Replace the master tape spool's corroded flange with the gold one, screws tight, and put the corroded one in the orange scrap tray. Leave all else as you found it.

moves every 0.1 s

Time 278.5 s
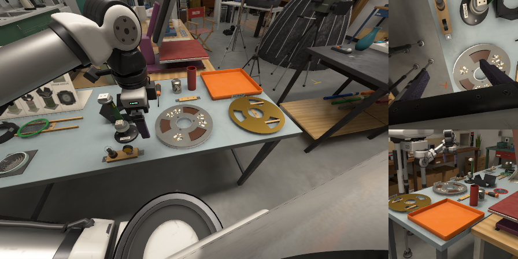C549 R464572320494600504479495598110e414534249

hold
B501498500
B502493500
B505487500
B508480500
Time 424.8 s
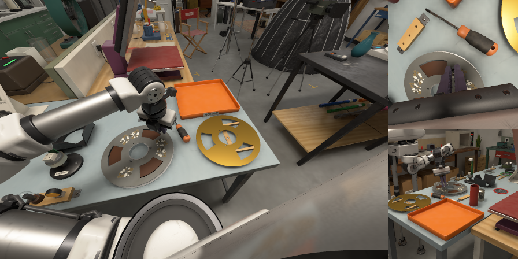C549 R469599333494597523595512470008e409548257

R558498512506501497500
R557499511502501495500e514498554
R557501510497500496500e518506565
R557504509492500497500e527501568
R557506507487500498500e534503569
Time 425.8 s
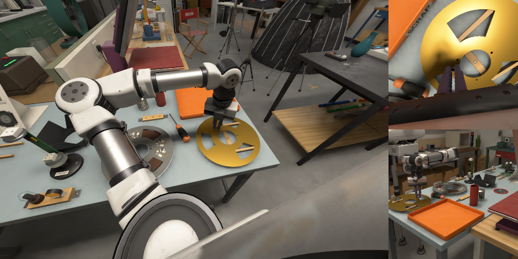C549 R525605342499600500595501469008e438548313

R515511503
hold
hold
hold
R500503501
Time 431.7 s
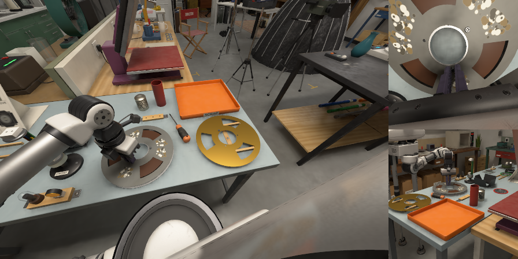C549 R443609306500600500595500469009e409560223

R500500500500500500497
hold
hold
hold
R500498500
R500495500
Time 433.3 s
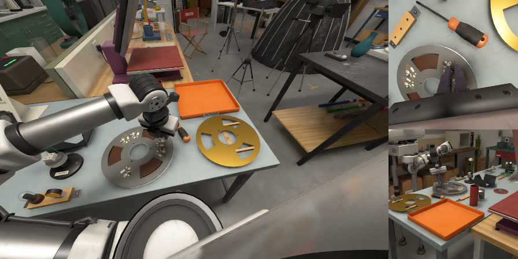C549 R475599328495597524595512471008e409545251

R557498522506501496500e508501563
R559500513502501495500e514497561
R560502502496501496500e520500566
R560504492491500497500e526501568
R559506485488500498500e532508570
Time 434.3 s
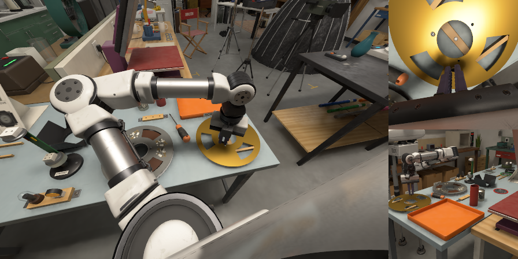C549 R527604323499600501595501469008e438546312

R515512502
R506504501
hold
hold
R500503500
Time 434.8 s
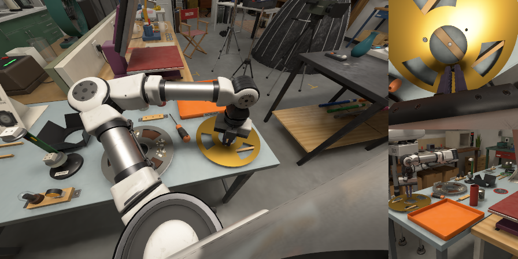C549 R532607323500600500595500469008e442550316

R500505500
R500505500
R500504500
hold
hold
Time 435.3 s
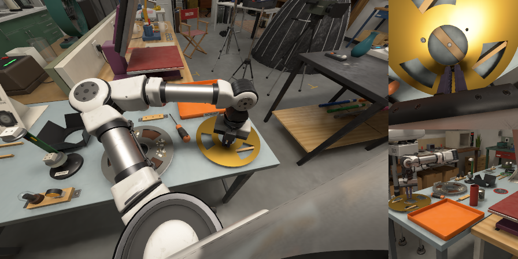C549 R532609323500600500595500469008e442551317

hold
R500501501
R500503501500500500514
R500503500
hold
hold
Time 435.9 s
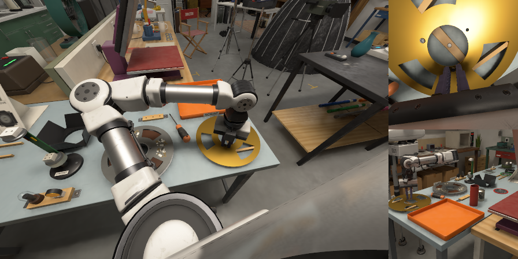C549 R532610323500600500595500469020e442551317

hold
hold
R500499500
R500495500
R497489500
R482481500502500500500
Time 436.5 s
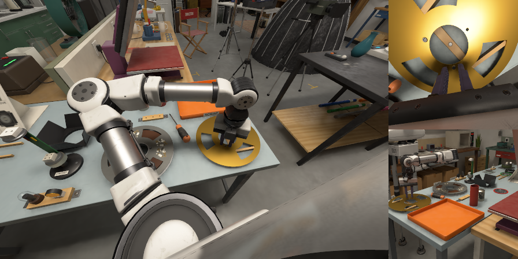C549 R531608323500600500595500469022e441550316

R464475499506500499500
R450478500512500499500
R445486501516500499500e448511444
R443492501517500500500
R441493500514500501500
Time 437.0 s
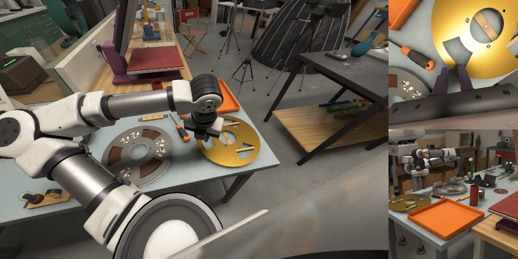C549 R505599323502597523595505470022e419553292

R439496498507500503500
R439500497500500504500
R441505495491500503500e482516446
R443508493485499501500e489506451
R445511493482499499500e495494456
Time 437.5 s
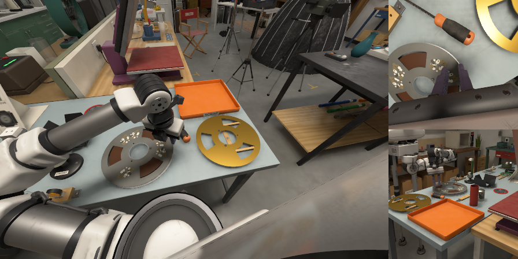C549 R475600321499599514595505470022e406563262

R448512493483500499500e498491463
R457513495488500500500e498496472
R468513497e499500478
R482509499e500498485
Re501495493
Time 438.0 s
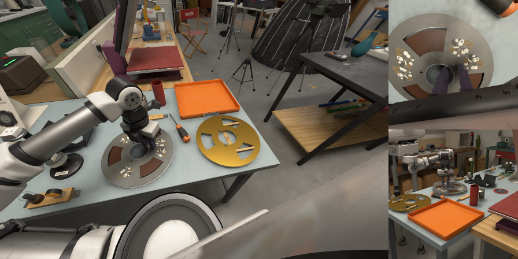C549 R458606319500600500595500469022e405561248

hold
hold
R500504500
R500507500
R501507500
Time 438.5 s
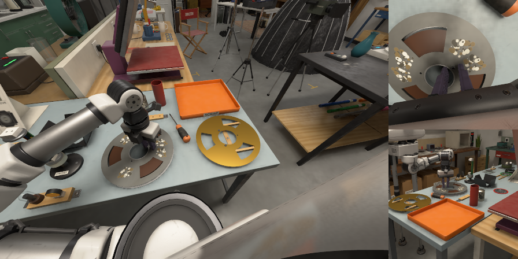C549 R458608319500600500595500469022e405561247

R501505500
R500503500
hold
hold
R500500500500500500496
hold
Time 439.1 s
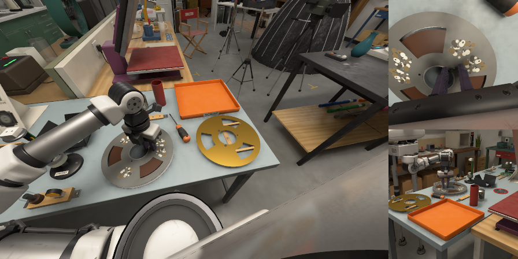C549 R458609319500600500595500469022e405562247

hold
R500500500500500500496
hold
R500500500500500500496
hold
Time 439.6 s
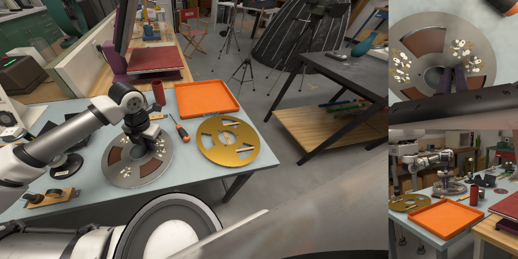C549 R458609319500600500595500469010e405562247

R500500500500500500497
hold
hold
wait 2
R500498500
R500496500
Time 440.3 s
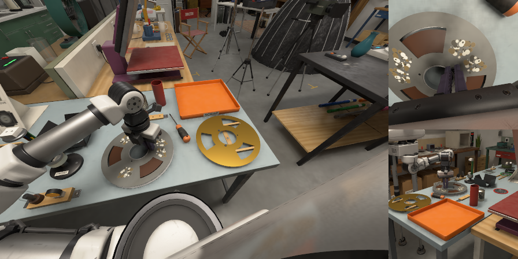C549 R458608319500600500595500469008e405561247

R500492500
R502489501
R511488502
R522488505501500500500
R537489509506500500500
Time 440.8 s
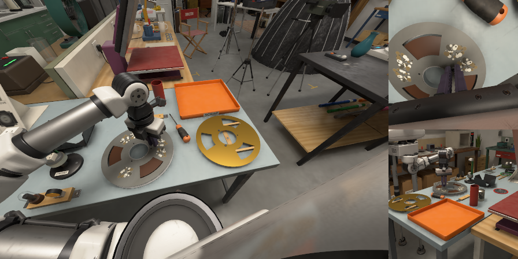C549 R464603321500600502595501469008e406558251

R549490513512500500500
R555491514515500500500
R557493514516500500500
R557495514513501498500e515482543
R558496513510501497500e519482548
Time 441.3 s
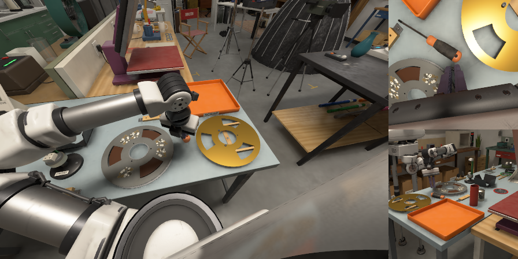C549 R492599328500597525595507470008e411548269

R558498513505501496500e523492558
R559500511501500496500e528500565
R558502510495500496500e536502567
R557503509491500498500e543507568
R556505508488500501500e551505565
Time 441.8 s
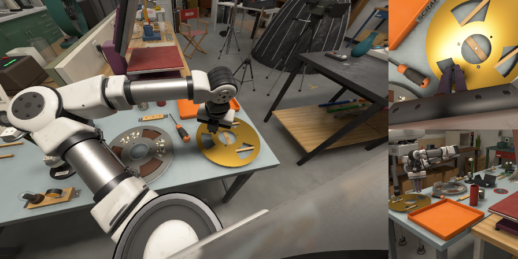C549 R521599333504598519595502470008e428546301

R556507507485501503500e557501557
R552509506486500503500e555498545
R546511505489500502500e549503535
R536515505493500501500
R526517505
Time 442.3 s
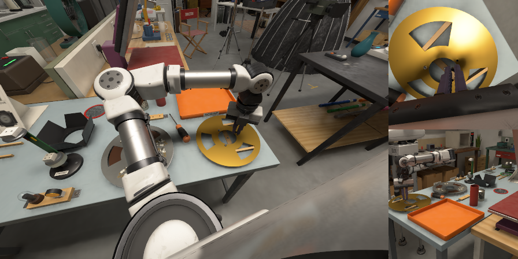C549 R543605335500600500595500469008e454547323

R514512503
hold
hold
hold
R499502501
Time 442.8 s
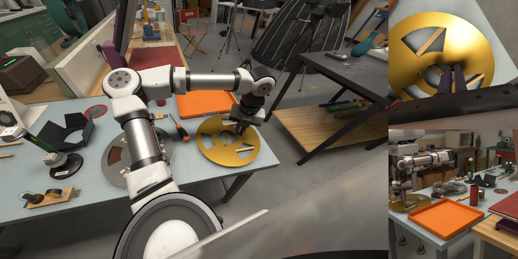C549 R547608336500600500595500469008e457549325

R499504501
R499504501
R500503500
hold
R500501500
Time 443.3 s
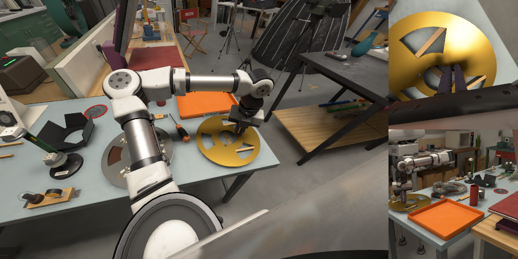C549 R546609336500600500595500469008e457549326

hold
hold
R500502500
R500503500500500500514
hold
R500501500
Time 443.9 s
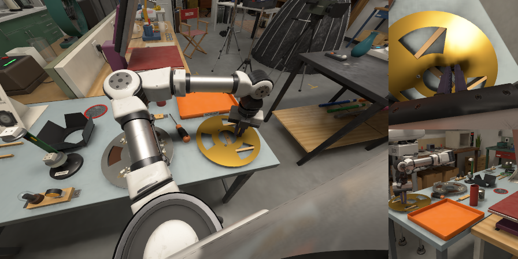C549 R546610336500600500595500469008e457550326

hold
hold
hold
R500499500
R500495500
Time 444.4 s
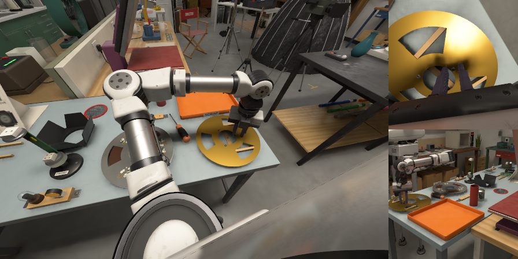C549 R546610336500600500595500469022e457550326

R499490500500500500540
R493484498500500500540
R484480495501500500540
R470478491505500499540
R458478488509500498540
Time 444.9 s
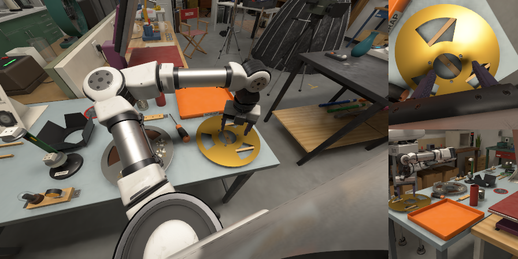C549 R540602335501600503595500469079e450546321

R450481487513500497531
R447485487515500497500e442505451
R446489487513500498500
R445491486510500500500
R445495484507500502500
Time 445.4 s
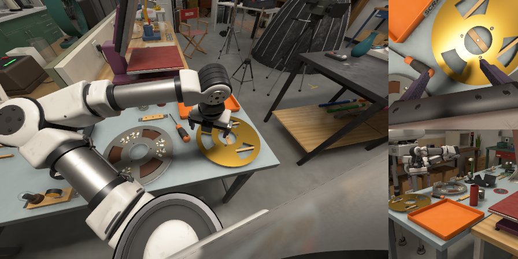C549 R513594328505597525595503469110e423548296

R444498483504499504500
R443499483501499506500
R443500483499499507500
R443501483497499506500e480516439
R443503482496499505500e485513433
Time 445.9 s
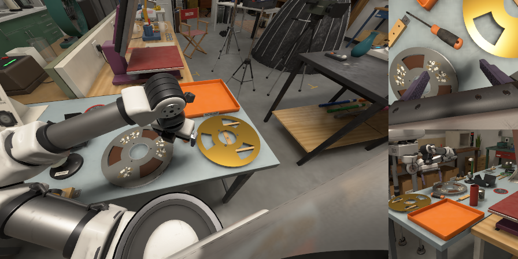C549 R485594319497596528595512471110e407558266

R444506481493500503500e491508429
R445509479489500500500e498505432
R446511479486500498500e504498438
R448513479484500497500e508491448
R453515481486500497500e510490460
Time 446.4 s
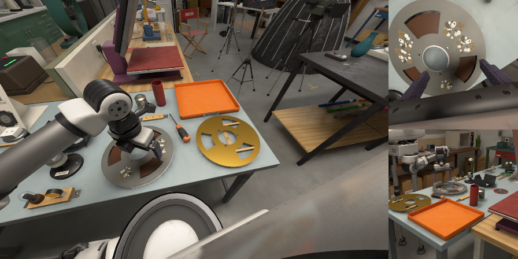C549 R457599309498600509595505468110e406560233

R459518484489500497500e507500471
R469520489
R477520493498500500500
R488513496
hold
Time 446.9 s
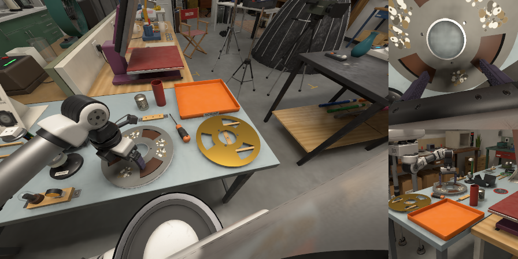C549 R442607303501600499595499468110e408563222

hold
hold
hold
R500504500500499500500
R500508501
R500509501
